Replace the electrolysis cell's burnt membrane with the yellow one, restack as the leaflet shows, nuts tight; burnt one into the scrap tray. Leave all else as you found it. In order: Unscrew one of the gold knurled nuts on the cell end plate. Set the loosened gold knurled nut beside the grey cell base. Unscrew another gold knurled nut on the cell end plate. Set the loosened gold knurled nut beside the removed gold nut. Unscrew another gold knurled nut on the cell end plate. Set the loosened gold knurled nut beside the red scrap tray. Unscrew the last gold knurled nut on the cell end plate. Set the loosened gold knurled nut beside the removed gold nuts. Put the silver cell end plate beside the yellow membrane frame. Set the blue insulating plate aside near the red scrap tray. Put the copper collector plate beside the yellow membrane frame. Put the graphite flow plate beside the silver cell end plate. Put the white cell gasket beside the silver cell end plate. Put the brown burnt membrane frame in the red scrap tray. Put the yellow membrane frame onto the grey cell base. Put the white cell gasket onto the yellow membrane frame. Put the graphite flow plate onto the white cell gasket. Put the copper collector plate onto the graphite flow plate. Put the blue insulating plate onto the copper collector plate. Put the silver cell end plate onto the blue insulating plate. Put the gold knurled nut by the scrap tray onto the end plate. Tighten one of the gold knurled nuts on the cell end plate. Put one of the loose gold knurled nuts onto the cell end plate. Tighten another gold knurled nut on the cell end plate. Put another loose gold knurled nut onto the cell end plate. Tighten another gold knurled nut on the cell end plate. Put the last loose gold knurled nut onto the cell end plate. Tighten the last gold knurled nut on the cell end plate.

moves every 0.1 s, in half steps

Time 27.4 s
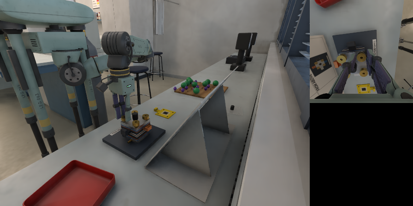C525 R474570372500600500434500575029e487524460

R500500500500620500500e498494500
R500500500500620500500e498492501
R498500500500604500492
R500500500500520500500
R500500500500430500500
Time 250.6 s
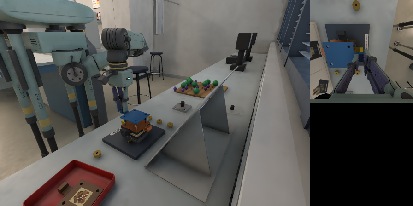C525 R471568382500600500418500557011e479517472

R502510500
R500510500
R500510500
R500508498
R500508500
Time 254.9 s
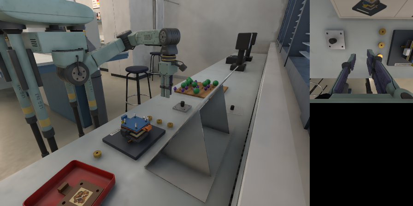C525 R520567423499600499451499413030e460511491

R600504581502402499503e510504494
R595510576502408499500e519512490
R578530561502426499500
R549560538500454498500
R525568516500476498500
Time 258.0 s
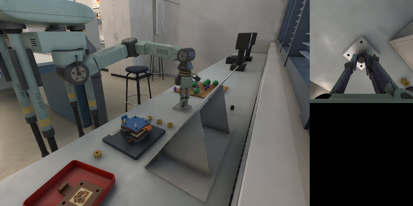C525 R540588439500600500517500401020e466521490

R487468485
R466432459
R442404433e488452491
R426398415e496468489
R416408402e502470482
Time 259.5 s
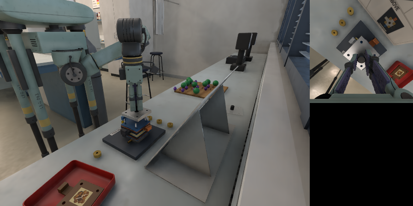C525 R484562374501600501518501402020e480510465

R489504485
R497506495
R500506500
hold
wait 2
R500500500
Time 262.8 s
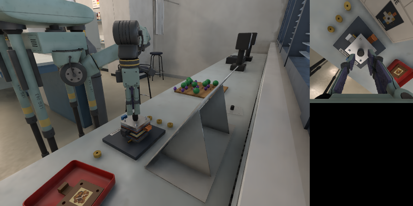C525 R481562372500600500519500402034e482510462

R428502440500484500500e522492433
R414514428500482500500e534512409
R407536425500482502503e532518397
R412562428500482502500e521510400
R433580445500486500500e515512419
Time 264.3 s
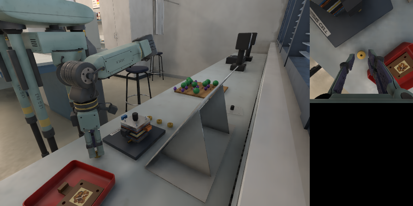C525 R453588348500600500539500408037e491516429

R500524500
R500524502
R500514500
R500504500
hold
R500500500500500500480
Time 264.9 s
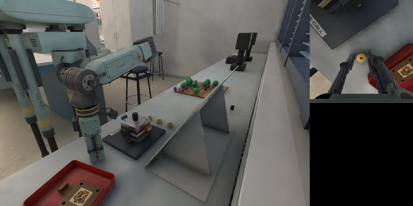C525 R453592348500600500539500408037e492518429

hold
hold
hold
hold
hold
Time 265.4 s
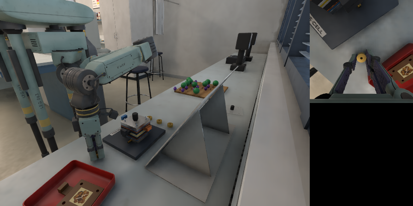C525 R453592348500600500539500408024e492518429

hold
R500500500500500500490
hold
hold
hold
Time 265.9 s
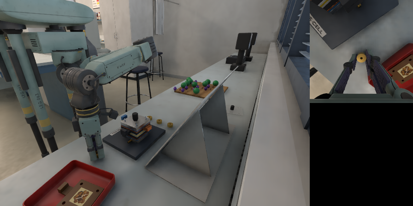C525 R453592348500600500539500408024e492518429

hold
R500488500
R501472502
R511440513500496500500
R526410529500492500500e486468550
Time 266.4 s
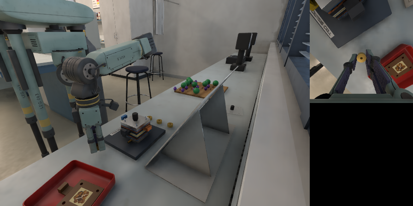C525 R454582350500600500541500409024e491515431

R549396553500486500500e481470582
R569396576502480500500e471470606
R575416583502478500500e467482605
R570442578502478500500
R549484555502484500500
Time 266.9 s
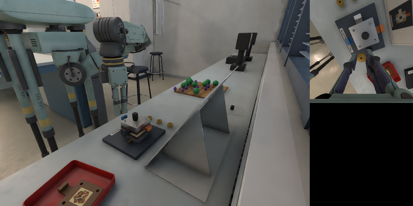C525 R472561369500600499556499417024e483509457

R526518529502492500500
R512530511
R503528503
R500518500
R500508500
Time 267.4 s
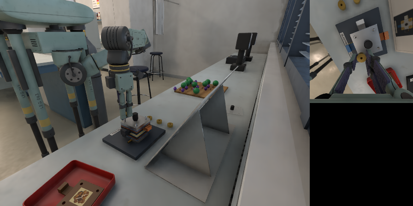C525 R474567372500600500558500419024e483512461

R500502500
hold
R500500500
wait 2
R500504500
R500508500
R500510500
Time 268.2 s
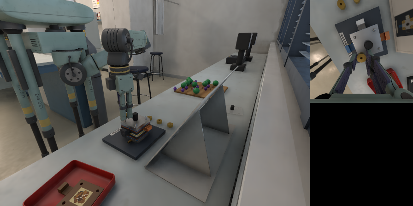C525 R474568372500600500558500419024e483512461

R500510500
R500510500
R500510500
R500506500
hold
hold
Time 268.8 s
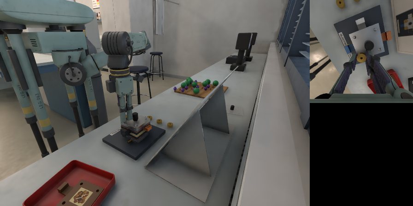C525 R474570372500600500558500419024e483513461

R500502500500550500500
R500504500500600500500e520550494
R500502500500616500500
R502502500500616500500
R502502500500620500500e506520499
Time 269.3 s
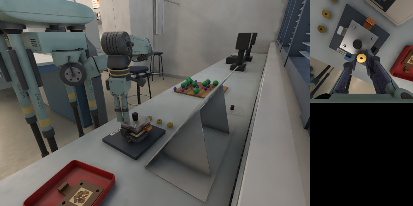C525 R474570372500600500482500402024e487523460

R502502500500622500500e503512503
R502504500500620500500e499498504
R502504500500616500500e500502500
R502504500500618500500e499500504
R502504500500618500500e501508502
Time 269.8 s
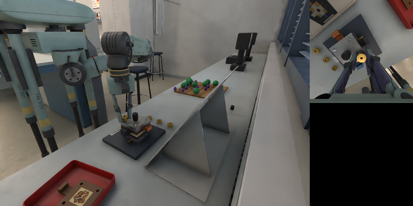C525 R474570372500600500404500473024e487523460

R502504500500620500500e499500504
R502502500500620500500e500504498
R502504500500620500500e497494503
R502502500500618500500
R502504500500620500500e500502500
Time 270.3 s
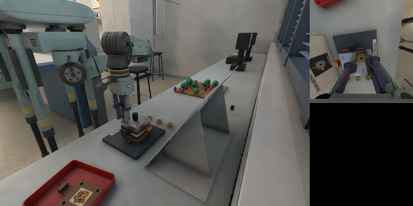C525 R474570372500600500435500576024e487524460

R502504500500616500500e500502500
R502504500500618500500e500500502
R502504500500604500510e500500502
R502502500500520500506
R502500500500430500500
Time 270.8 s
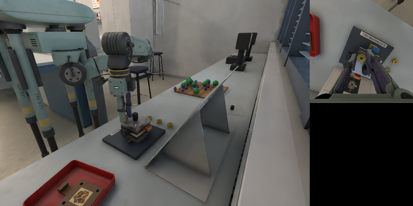C525 R474571372500600500509500600028e487523460

R500498500500388500500
R498498500500382500500
R500500500500382500500
R502500500500382500500e489476504
R502500500500384500500e500500502
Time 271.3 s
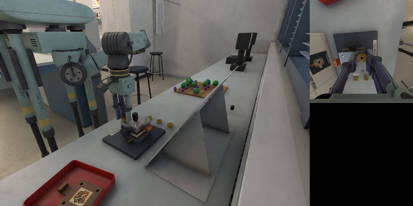C525 R474570372500600500416500554030e482512462

R500500500500382500500e500500502
R500500500500380500500e502504500
R499500504500382500500e498498501
R500500502500382500500e501504502
R500500500500382500500e500500500
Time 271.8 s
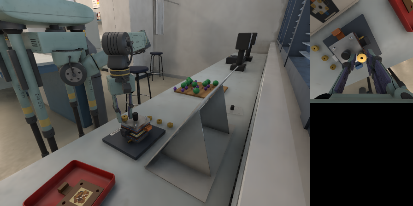C525 R474570372500600500415500448030e483513462

R500500500500384500500e500500500
R500500502500384500500e500502498
R500500500500382500500e500498500
R500500500500382500500e502504499
R500500500500384500500e498494500
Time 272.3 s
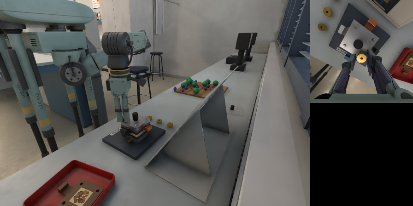C525 R474570372500600500509500400030e483513462

R498500500500398500491e502504499
R500498500500482500500e514534495
R500500500500570500500
R500500500500610500500
R500500500500618500500
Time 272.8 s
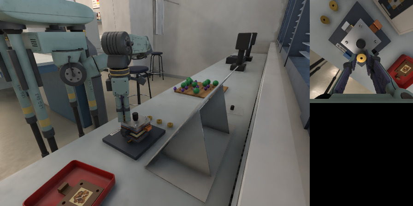C525 R474570372500600500504500400024e486520461

R500500500500620500500e507520496
R500500500500620500500
R500500500500616500500e500500500
R502500500502618500500e500498498
R502500500500618500500e498494501
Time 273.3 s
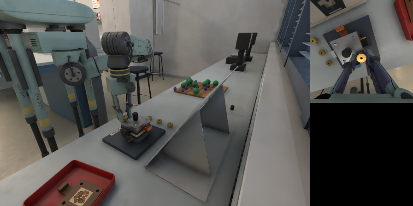C525 R474570372500600500412500453024e487524460

R502500500500620500500e500502500
R502500500500618500500e500498502
R502500500500618500500e502506500
R502500500500616498500e498492500
R502500500500618498500e500500498
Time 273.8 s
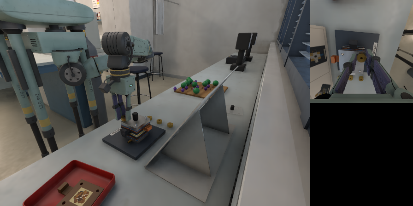C525 R474570372500600500420500560024e487523460

R502500500500616500500e500498502
R502500500500618500500e502506500
R502500500500618500500e500498502
R502500500500608500500e500500500
R502500500498568500500
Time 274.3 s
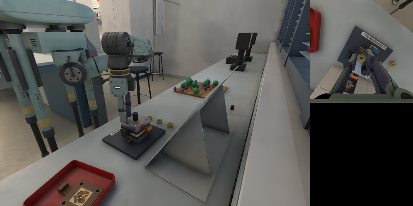C525 R473570372499600500515500599024e487524460

hold
R502500500500504498500
hold
R502500500500490500510
R502500499500450500505
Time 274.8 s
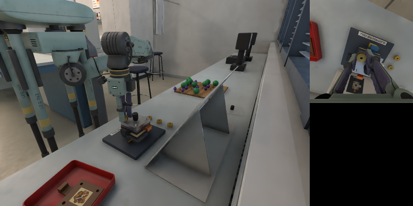C525 R473570372500600500524500597025e487525460

R500500500500406500500
R500500500500386500500
R500500500500384500500
R500500500500382500500
R500500500500380500500e491478504
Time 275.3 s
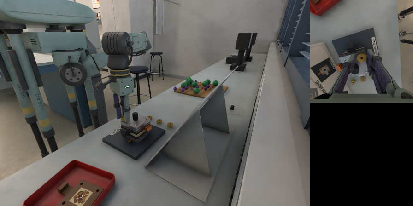C525 R474570372500600500430500571030e483512461

R500500500500384500500e500500500
R500500500500382500500e500500502
R500498500500382500500e502506500
R500498502500380500500e500500502
R500500500500384500500e502504500
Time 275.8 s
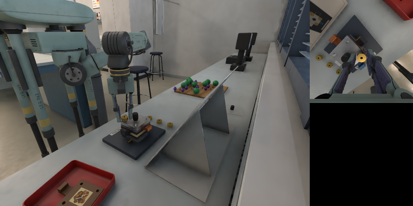C525 R474570372500600500405500468030e483512462

R500502500500382500500e496492501
R500500500500382500500e498496500
R500498502500380500500e498496500
R500500500500382500500e500500500
R500502500500382500500e500502498
